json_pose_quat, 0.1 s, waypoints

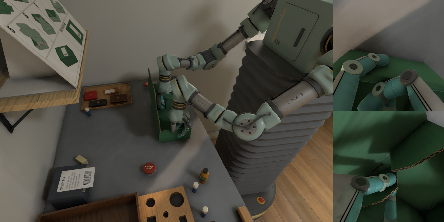R 542 -146 45, 6 10 -99, -32 94 8, 73, tips 0 5 141, 97 54 127, -12 12 146. L 506 71 47, 5 17 -98, 68 72 16, 20, tips 0 -26 88, 11 -2 146, -16 -6 149. Base. Camera 646 611 696, -12 -73 -67, -99 14 2
{"right": {"position": [0.542, -0.146, 0.045], "rotation": [0.039, -0.162, 0.985, 0.047], "gripper": 0.073, "thumb": [0.000, 0.005, 0.141], "index": [0.097, 0.054, 0.127], "middle": [-0.012, 0.012, 0.146]}, "left": {"position": [0.506, 0.071, 0.047], "rotation": [0.009, -0.364, -0.927, -0.088], "gripper": 0.020, "thumb": [0.000, -0.026, 0.088], "index": [0.011, -0.002, 0.146], "middle": [-0.016, -0.006, 0.149]}, "base": [0.000, 0.000, 0.000]}

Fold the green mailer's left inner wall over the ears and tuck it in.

{"right": {"position": [0.543, -0.146, 0.041], "rotation": [0.042, -0.162, 0.985, 0.043], "gripper": 0.072, "thumb": [0.000, 0.019, 0.130], "index": [0.094, 0.052, 0.131], "middle": [0.003, -0.004, 0.135]}, "left": {"position": [0.505, 0.080, 0.052], "rotation": [0.011, -0.356, -0.931, -0.084], "gripper": 0.006, "thumb": [0.000, -0.020, 0.101], "index": [0.003, -0.015, 0.146], "middle": [-0.012, -0.003, 0.148]}}
